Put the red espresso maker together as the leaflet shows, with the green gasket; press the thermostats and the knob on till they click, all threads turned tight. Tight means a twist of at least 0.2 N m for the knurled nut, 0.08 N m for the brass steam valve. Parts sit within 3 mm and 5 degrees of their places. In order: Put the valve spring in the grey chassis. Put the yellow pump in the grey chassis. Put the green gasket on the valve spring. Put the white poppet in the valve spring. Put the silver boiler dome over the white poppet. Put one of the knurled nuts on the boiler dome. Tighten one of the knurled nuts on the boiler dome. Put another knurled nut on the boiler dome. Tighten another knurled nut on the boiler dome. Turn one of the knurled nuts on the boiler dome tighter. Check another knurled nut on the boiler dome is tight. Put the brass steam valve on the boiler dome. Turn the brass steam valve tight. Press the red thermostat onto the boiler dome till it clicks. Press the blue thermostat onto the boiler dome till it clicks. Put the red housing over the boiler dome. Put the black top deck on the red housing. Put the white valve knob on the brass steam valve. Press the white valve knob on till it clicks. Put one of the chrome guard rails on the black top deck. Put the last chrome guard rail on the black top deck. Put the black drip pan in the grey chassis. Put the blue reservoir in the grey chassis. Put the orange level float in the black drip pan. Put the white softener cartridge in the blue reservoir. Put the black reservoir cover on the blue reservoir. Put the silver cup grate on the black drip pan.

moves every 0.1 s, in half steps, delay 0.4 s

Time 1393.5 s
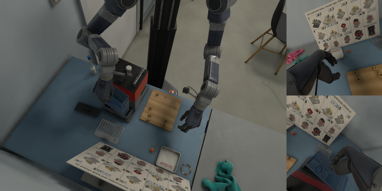C561 R469702360511597521456524414000t516540624i518553625m507551624r490543556l478542550e438679433 L560730337470595507522500598029t515475625i524431625m507431625r490460566l479461560e607697431

R503498505499496498500t502531483
R504500507497492499500
R505502509495488498500
R506502510494486497500
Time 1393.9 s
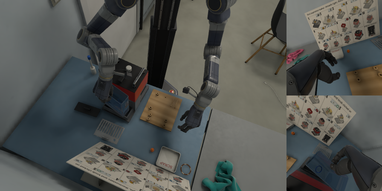C561 R469703360511597521456524414000t516540624i518552625m507551624r490543556l478542550e438679434 L560730337470595507522500598029t515475625i524431625m507431625r490460566l479461560e607697431

R507500508495488498500
R506500506497492499500t501531484
R502498503499496498500
hold
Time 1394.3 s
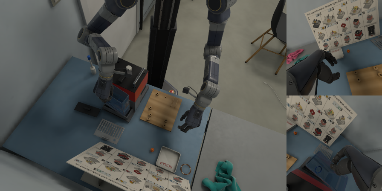C561 R470703361511598518463521409000t515540623i518552625m507551624r490543556l478542550e439680439 L560730337470595507522500598029t515475625i524431625m507431625r490460566l479461560e607697431

hold
hold
R502498503
hold
